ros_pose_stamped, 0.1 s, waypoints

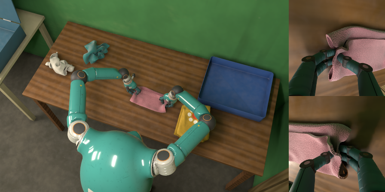R 525 -96 19, 0 31 -95, 0 -95 -31, 7, tips 0 -12 143, 12 12 145, -12 12 145. L 535 119 19, -1 -31 -95, -4 -95 31, 1, tips 0 8 142, 12 -11 145, -12 -9 144. Base. Camera -292 -304 1775, 42 18 -89, 34 -94 -3
right_pose: {position: {x: 0.5248, y: -0.0964, z: 0.0189}, orientation: {x: -0.988, y: 0.001, z: 0.000, w: 0.156}}
right_gripper: {position: 0.0071}
right_thumb: {thumb_x: 0.0000, thumb_y: -0.0124, thumb_z: 0.1434}
right_index: {index_x: 0.0115, index_y: 0.0115, index_z: 0.1447}
right_middle: {middle_x: -0.0115, middle_y: 0.0121, middle_z: 0.1448}
left_pose: {position: {x: 0.5351, y: 0.1190, z: 0.0192}, orientation: {x: 0.988, y: -0.019, z: 0.000, w: 0.156}}
left_gripper: {position: 0.0013}
left_thumb: {thumb_x: 0.0000, thumb_y: 0.0085, thumb_z: 0.1423}
left_index: {index_x: 0.0115, index_y: -0.0107, index_z: 0.1448}
left_middle: {middle_x: -0.0115, middle_y: -0.0091, middle_z: 0.1444}
base: {forward: 0.0000, left: 0.0000, turn_left: 0.000}

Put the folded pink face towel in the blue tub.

right_pose: {position: {x: 0.5247, y: -0.0959, z: 0.0179}, orientation: {x: -0.989, y: 0.000, z: 0.000, w: 0.150}}
right_gripper: {position: 0.0000}
right_thumb: {thumb_x: 0.0000, thumb_y: 0.0066, thumb_z: 0.1342}
right_index: {index_x: 0.0115, index_y: -0.0022, index_z: 0.1392}
right_middle: {middle_x: -0.0115, middle_y: -0.0027, middle_z: 0.1387}
left_pose: {position: {x: 0.5344, y: 0.1184, z: 0.0160}, orientation: {x: 0.988, y: -0.018, z: -0.002, w: 0.155}}
left_gripper: {position: 0.0000}
left_thumb: {thumb_x: 0.0000, thumb_y: -0.0085, thumb_z: 0.1333}
left_index: {index_x: 0.0115, index_y: 0.0043, index_z: 0.1388}
left_middle: {middle_x: -0.0115, middle_y: 0.0037, middle_z: 0.1392}
base: {forward: 0.0000, left: -0.0003, turn_left: 0.000}
